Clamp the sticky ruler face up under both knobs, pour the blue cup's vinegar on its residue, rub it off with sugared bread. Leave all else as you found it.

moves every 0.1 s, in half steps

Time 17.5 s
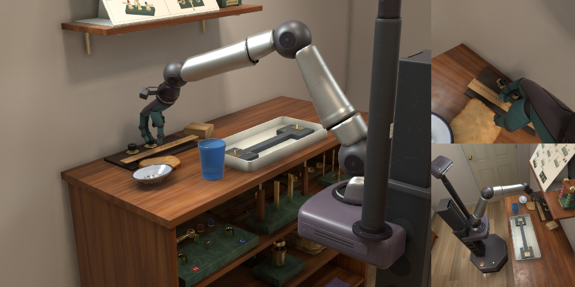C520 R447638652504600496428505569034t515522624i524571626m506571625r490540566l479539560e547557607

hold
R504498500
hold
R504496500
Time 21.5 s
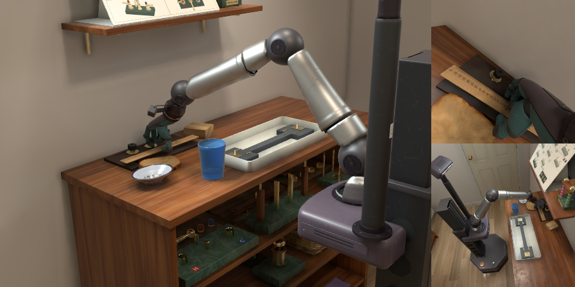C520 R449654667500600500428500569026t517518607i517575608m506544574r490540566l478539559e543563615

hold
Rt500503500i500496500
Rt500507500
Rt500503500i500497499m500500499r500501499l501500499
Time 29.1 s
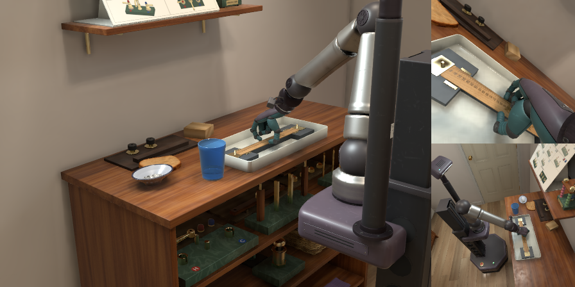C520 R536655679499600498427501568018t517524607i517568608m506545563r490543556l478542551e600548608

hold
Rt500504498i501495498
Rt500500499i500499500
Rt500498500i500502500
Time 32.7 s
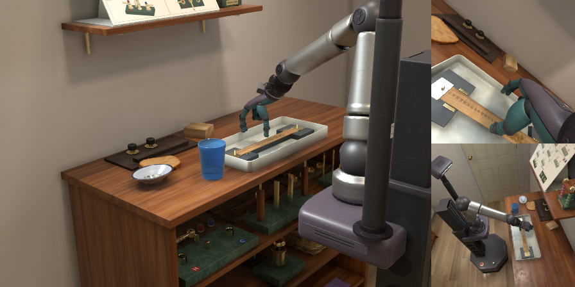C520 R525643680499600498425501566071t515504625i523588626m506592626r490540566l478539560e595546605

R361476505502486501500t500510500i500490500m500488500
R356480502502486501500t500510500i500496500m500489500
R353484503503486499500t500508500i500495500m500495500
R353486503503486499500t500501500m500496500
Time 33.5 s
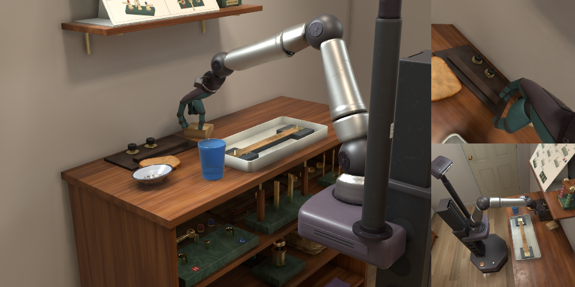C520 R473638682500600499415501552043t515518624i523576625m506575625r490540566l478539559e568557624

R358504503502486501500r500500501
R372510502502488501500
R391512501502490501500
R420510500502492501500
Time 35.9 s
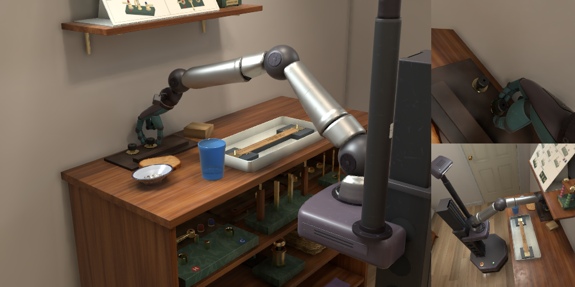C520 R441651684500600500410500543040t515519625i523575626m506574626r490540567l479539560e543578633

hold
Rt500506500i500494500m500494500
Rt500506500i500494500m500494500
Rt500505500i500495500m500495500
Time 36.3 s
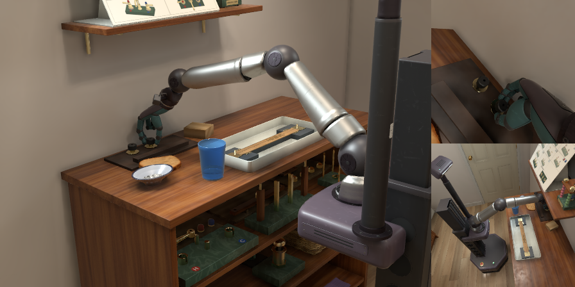C520 R441651684500600500410500543027t515526625i523568626m506568626r490540567l479539560e543578633

Rt500506499i500496499m500497499r500500499l500500499
Rt501511497i499495498m500495498r500500497l500500498
Rt501516495i499493498m500494497l500500497
Rt501513496i499494498r500500497
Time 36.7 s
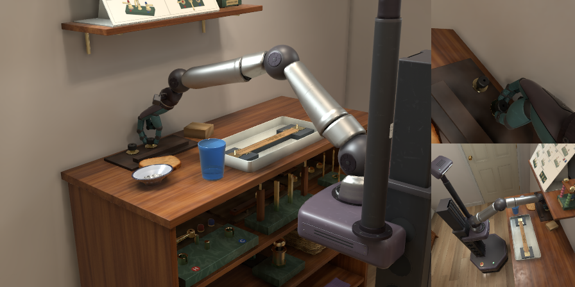C520 R441651684500600500410500543022t515529624i523565625m506566625r490540564l479539558e543578633

Rt501514496i499492498m500492497r500500497l501500497
Rt501514496r500500497
Rt501516495i499491498r500500497l501501498
Rr500500497l500500498
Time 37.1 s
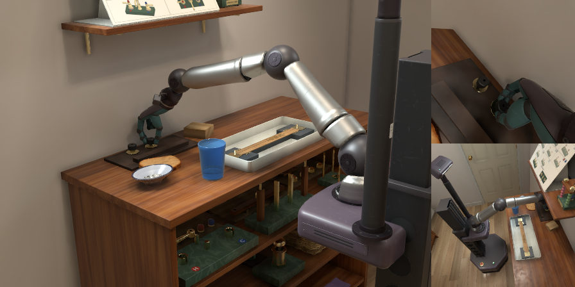C520 R441651684500600500410500543022t515529624i524565625m507566625r490540561l479539555e543578633

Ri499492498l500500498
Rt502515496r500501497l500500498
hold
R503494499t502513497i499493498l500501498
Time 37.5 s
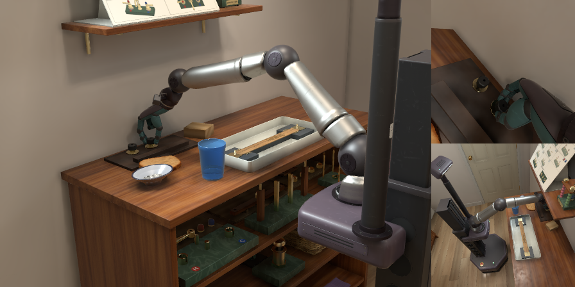C520 R441651684500600500410500543022t515529624i524565625m507566625r491541558l479540553e543578633

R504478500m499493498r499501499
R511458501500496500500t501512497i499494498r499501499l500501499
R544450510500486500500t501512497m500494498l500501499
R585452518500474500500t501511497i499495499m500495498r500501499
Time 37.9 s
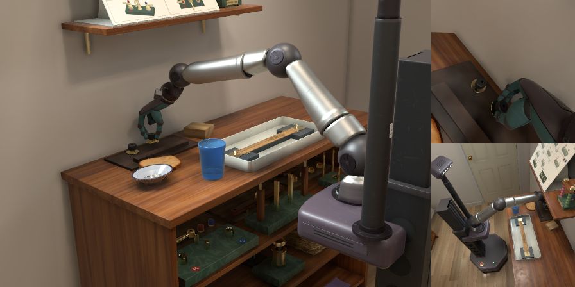C520 R443645684500600500409500541021t515529624i524564625m506566625r490541557l478541551e546576633

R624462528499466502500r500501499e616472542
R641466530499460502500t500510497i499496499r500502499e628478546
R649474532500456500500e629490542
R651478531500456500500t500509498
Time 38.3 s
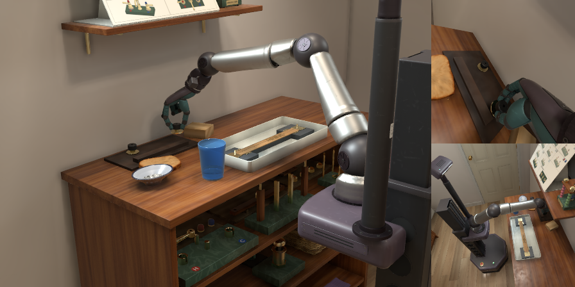C520 R466639689500600500402500519022t515529624i523564625m506566625r490543556l478541551e567571640

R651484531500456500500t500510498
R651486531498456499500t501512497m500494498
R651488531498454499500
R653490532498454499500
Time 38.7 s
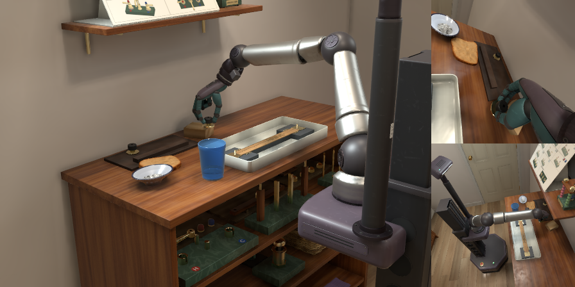C520 R493637695500600501400500492021t515529624i523564625m506566625r490543556l478541551e587572644

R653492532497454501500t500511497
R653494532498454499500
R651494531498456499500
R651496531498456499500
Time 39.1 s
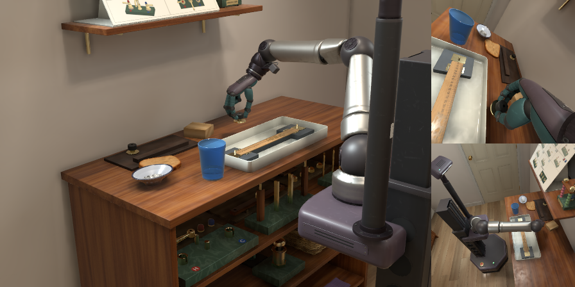C520 R519636701500600501406500465021t515529624i523564625m506566625r490543556l478541551e601576646

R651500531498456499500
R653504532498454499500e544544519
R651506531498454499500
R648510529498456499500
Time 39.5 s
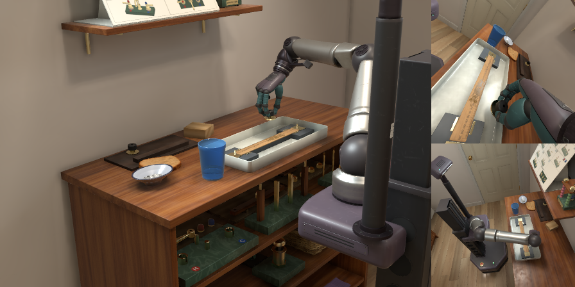C520 R546636707499600500419500441021t515529624i523564625m506566625r490543556l478541551e609582649

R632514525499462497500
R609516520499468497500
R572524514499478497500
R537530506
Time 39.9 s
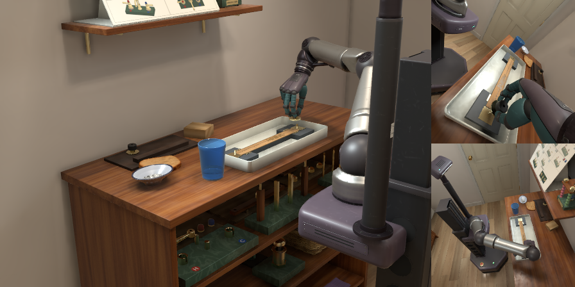C520 R565638711499600500432500427021t515529624i523564625m506566625r490543556l478541551e612588652

R511524501
R504512497t500510498
hold
hold
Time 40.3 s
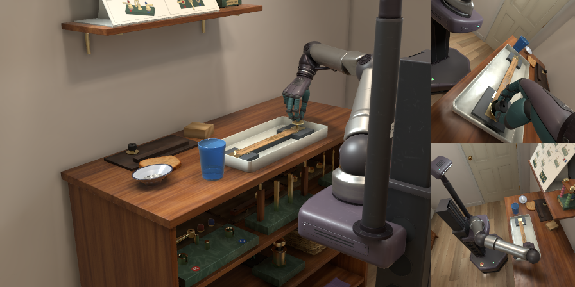C520 R568642711500600500434500425022t515529624i523564625m506566625r490543556l478541551e613589652

R499498497
Rt500509497i500497499m500495498
hold
R497498496t500508498
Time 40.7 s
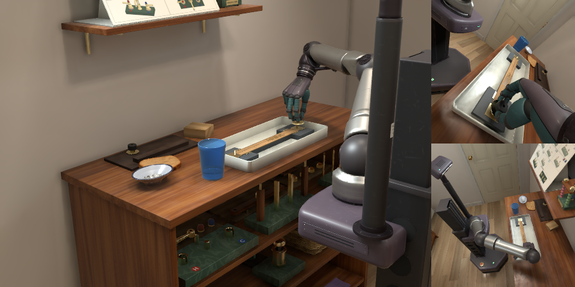C520 R568642711500600500434500425022t515529624i524564625m506566625r490543556l478541551e613589652

Rt500509498i499496499
R497498496t501513497i499494499m500493498
Rt501514496
Rm500493497
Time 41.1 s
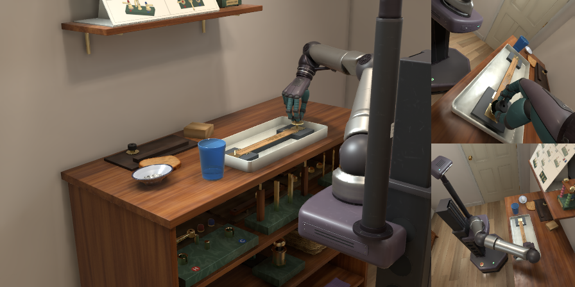C520 R567642711500600500434500425021t515529624i524564625m506566625r490543556l478541551e613589652

Rt500512497i499495499
Rt500510498i499496499m500494498
Rt500509498m500495499
R498500499t500508498i499497499
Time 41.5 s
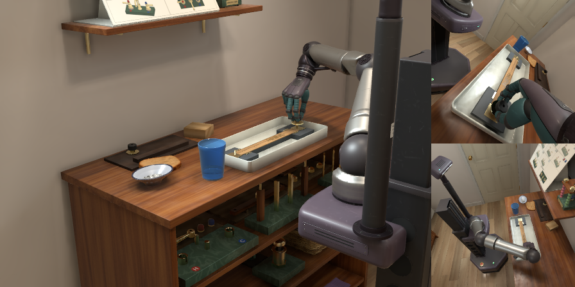C520 R567642711500600500434500425021t515529624i524564626m506566625r490543556l478541551e613589652

R497502501t500507498
R498506499t500506498i500498499m500496498r500500501l500500501
R501506498r500499501
R501506498m500496498r500499502l500500502
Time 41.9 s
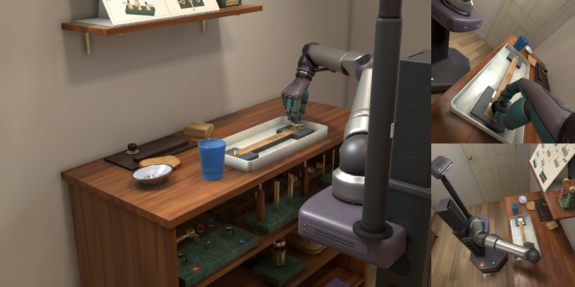C520 R567643711500600500434500425022t515528624i524564625m506566625r490543556l478541551e612590653

R501506498t501510498i499496499m500494498l501500501
R499508497t501515496i499494498m500492497r499500500
R500508496t502516496i499493498m500491497l500500499
R501508498r500501498
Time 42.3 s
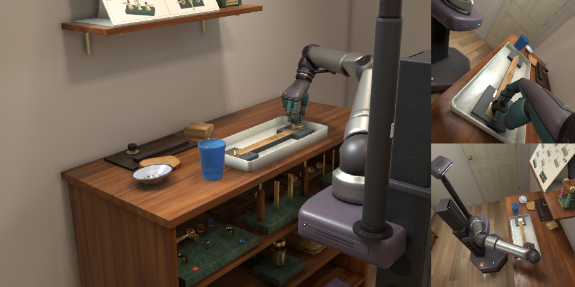C520 R567645711500600500434500425021t515529624i524564625m506566625r489542557l478541552e613590653

R501508498t501514496
R501508498i499494498m500492497
Rt501512497i499495499
R499502497m499493498
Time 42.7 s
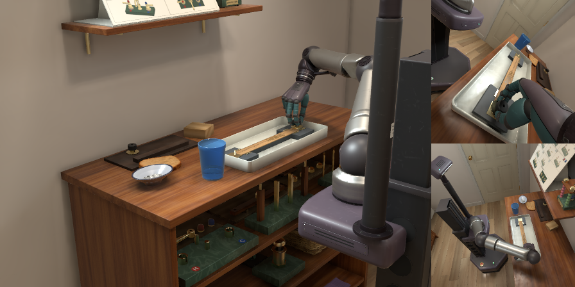C520 R567646711500600500434500425021t515529624i524563625m507566625r490543556l478541551e613591653

hold
Rt501511497
Ri499496499m500494498
Rt501510497
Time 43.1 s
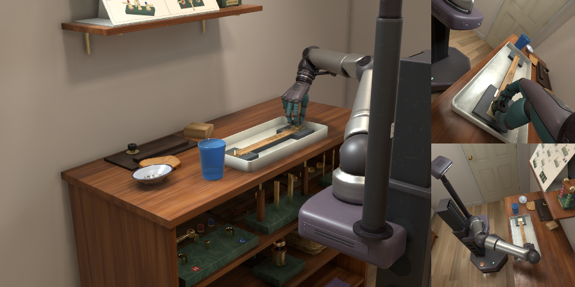C520 R567646711500600500434500425021t515529624i524563625m506566625r490543556l478541551e613591653

R499500497502520501500
R499500497502564501500
R500500496500604500500t500512497m500494498
R500500496500628500500t500514497i499495499m500493498e579422408
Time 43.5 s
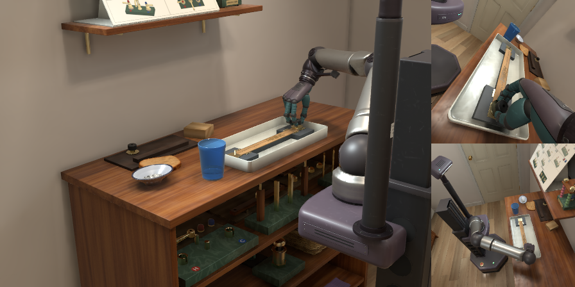C520 R567646711500600500420500440021t516528624i524564625m506566625r490543556l478541551e620585647

R498500495500636500500t500514496i499494498
R497500496502638501500
R497500496502638501500t501513497i499495499
R497502496502638501500
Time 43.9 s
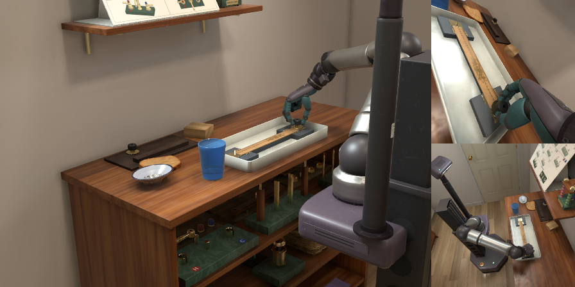C520 R566646711501600500402501518021t514528624i524563625m506565625r490543556l478541551e625568629

R497502496502630501500t502512497i499497499m500494498
R497502496502614501500t502511497m500495498
R497502496502598501500t503510497i499498499
R497502496500588500500t503510498
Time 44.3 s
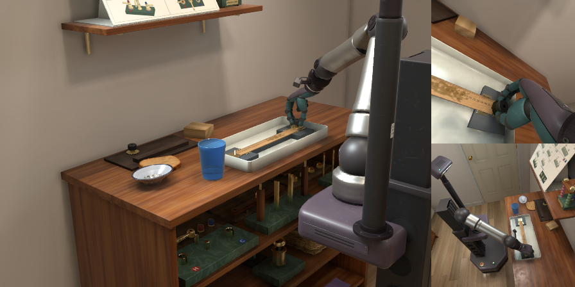C520 R566646711500600499441501581021t514529624i524563625m507566625r490543556l478541551e607552616

R497500496500582500500t503512497i499496499m499493498e379468467
R496500498500578500500t503516496i499493498m499491497e392480474
R496500498500576500500
R496500498500580500500
